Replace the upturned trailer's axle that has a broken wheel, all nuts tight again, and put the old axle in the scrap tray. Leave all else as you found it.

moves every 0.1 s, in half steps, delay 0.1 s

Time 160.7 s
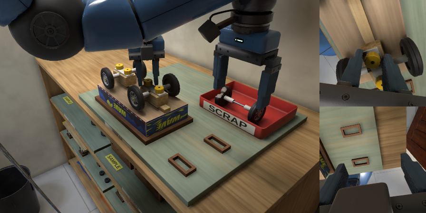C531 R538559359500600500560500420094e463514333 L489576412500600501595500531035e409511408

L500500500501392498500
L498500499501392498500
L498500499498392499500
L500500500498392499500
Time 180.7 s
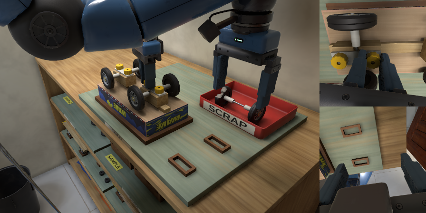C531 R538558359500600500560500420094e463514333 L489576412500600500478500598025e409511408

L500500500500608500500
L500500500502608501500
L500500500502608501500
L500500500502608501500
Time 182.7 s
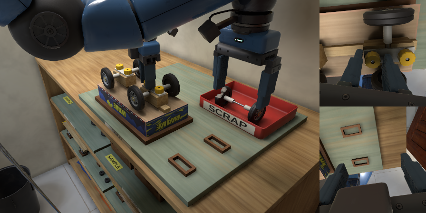C531 R538559359500600500560500420094e463514333 L489576412500600500550500413035e409511408

L498500499500400500500
L498500499500402500500
L500498500500400500500
L500498500500400500500
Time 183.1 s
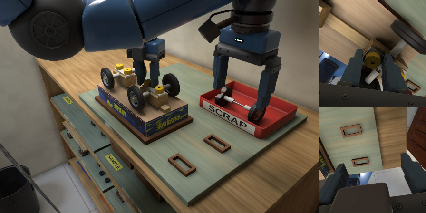C531 R538559359500600500560500420094e463514333 L489576412500600500596500472035e409511408

L500500500500400500500
L500500500500400500500
L500498500501400498500
L500498500501400498500
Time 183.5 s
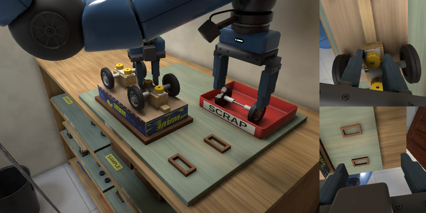C531 R538559359500600500560500420094e463514333 L489576412500600501589500546035e409511408

L498500499498400499500
L498500499498402499500
L499500502500400500500
L500500500500400500500
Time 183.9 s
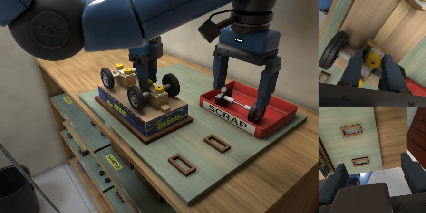C531 R538559359500600500560500420094e463514333 L489576412500600500533500594035e409511408

L500500500500402500500
L500500500500400500500
L500498500500400500500
L500498500499400497500
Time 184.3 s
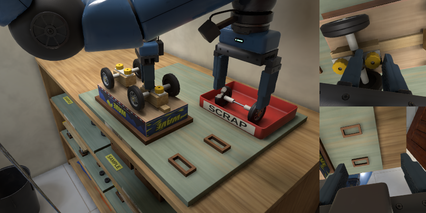C531 R538559359500600500560500420094e463514333 L489576412500600501458499591035e409511408

L500498500499400497500
L498500499500400500500
L498500499500408500500
L500500500500444500500
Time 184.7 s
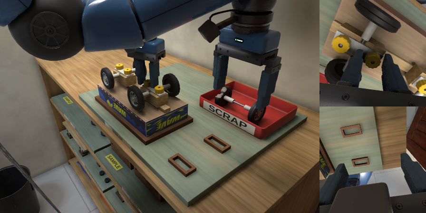C531 R538559359500600500560500420094e463514333 L489576412500600501407500538035e409512408

L500500500500480500500
hold
L500500500500500500479
hold
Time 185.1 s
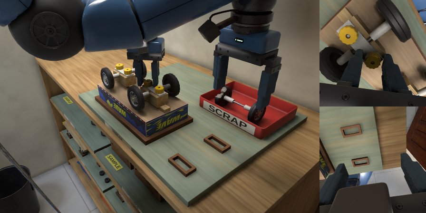C531 R538559359500600500560500420094e463514333 L489576412500600501402500521035e409511408

L500498500
hold
hold
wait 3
L500500500500546500500
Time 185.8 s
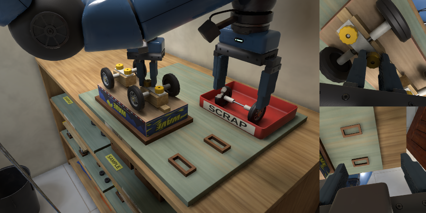C531 R538559359500600500560500420094e463514333 L489576412500600501402500521024e409511408

L500500500500592500500
L500500500500608500500
L498500499500610500500
L498500499500610500500
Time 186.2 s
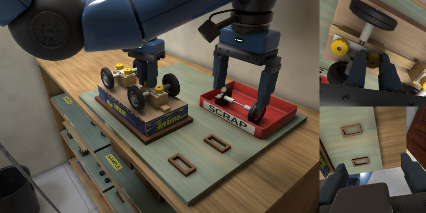C531 R538559359500600500560500420094e463514333 L489576412500600501436500577024e409512408

L498500499500608500500
L500500500502608501500
L500500500502602501500
L500500500502568501500
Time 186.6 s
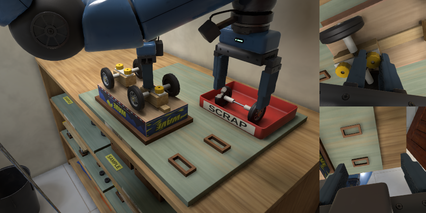C531 R538559359500600500560500420094e463514333 L489576412501600500512500599024e409512408

L500500500502532501500
L500500500502516501500
L500500500502512501500
L500500500502510501500
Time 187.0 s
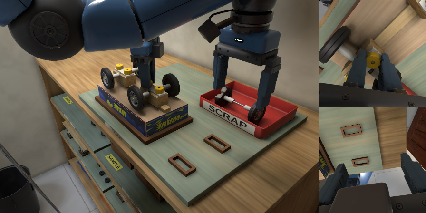C531 R538559359500600500560500420094e463514333 L489576412500600500538500593024e409511408

L500500500500512500500
L500500500500512500500
L500500500500512500500
L500500500500512500500
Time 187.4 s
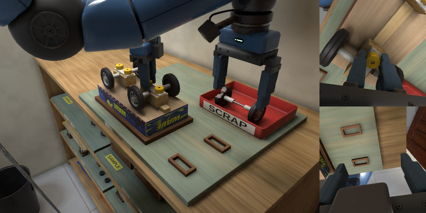C531 R538559359500600500560500420094e463514333 L489576412500600500546500589024e409511408

L500500500500512500500
L500500500502512501500
L500500500502514501500
L500500500500522500500
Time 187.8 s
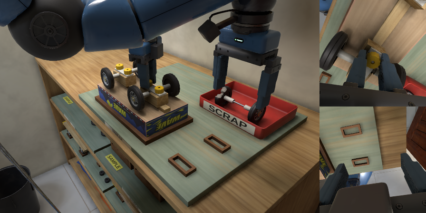C531 R538558359500600500560500420094e463514333 L489576412500600500554500584024e409511408

L500500500500530500500
L500500500500534500500
L500500500500534500500
L500500500500526500500
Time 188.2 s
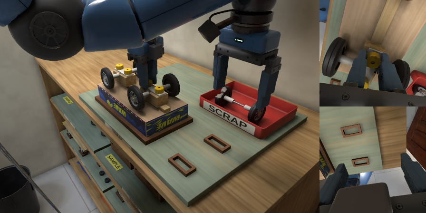C531 R538559359500600500560500420094e463514333 L489576412500600500571500570024e409511408

L500500500500518500500
L500500500500514500500
L500500500500514500500
L499500502500514500500
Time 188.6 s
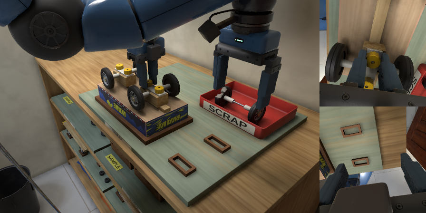C531 R538559359500600500560500420094e463514333 L489576412500600500580500560024e409511408

L499500502501514498500
L500500500500496500500
hold
hold
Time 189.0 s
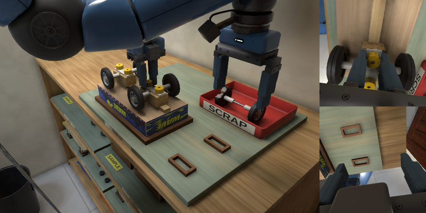C531 R538558359500600500560500420094e463514333 L489576412500600500582500558024e409511408

hold
hold
L500500500500514500500
L500500500500528500500
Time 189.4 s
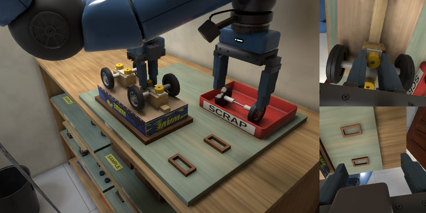C531 R538559359500600500560500420094e463514333 L489576412500600500584500555024e409511408

L500500500500534500500
L500500500500534500500
L500500500500536500500
L500500500500534500512
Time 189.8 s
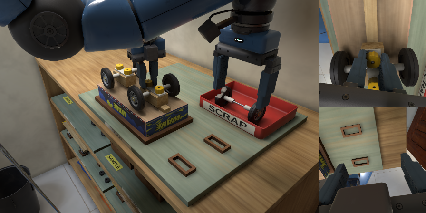C531 R538558359500600500560500420094e463514333 L489576412500600500594500533024e409511408

L500500500500522500500
hold
hold
hold
